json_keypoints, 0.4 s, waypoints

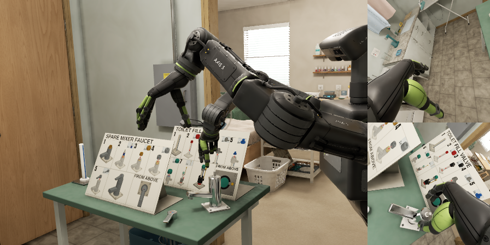R 490 -266 196, 0 2 -100, 22 -98 -2, 56, tips 15 11 124, 24 83 126, 6 82 125, -10 40 66, -22 39 59. L 568 162 422, 0 0 -100, -100 0 0, 96, tips 15 12 123, 21 -106 124, 4 -106 125, -13 -107 122, -28 -104 102. Base. Camera 425 1043 572, 11 -98 -16, -99 -10 -5
{"right": {"points": [489.7, -267.9, 315.8, 481.7, -228.7, 196.4, 498.4, -303.1, 195.2], "thumb": [15.2, 11.2, 124.2], "index": [23.7, 82.7, 125.5], "middle": [6.3, 82.2, 125.0], "ring": [-10.0, 40.4, 66.2], "little": [-21.6, 39.5, 59.3]}, "left": {"points": [568.0, 162.3, 541.6, 509.8, 162.3, 421.7, 625.8, 162.4, 421.5], "thumb": [15.1, 12.0, 123.1], "index": [21.1, -105.6, 124.2], "middle": [4.0, -106.2, 125.3], "ring": [-12.5, -106.9, 121.5], "little": [-28.1, -104.4, 102.2]}, "base": [0.0, 0.0, 0.000]}

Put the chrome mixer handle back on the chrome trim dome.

{"right": {"points": [568.1, -219.1, 288.6, 538.2, -195.2, 168.7, 598.2, -241.5, 168.4], "thumb": [15.1, 11.5, 124.2], "index": [23.9, 82.9, 125.5], "middle": [6.4, 82.0, 125.0], "little": [-21.5, 39.6, 59.1]}, "left": {"points": [568.7, 162.8, 541.0, 510.5, 162.8, 421.1, 626.5, 162.9, 421.0]}}
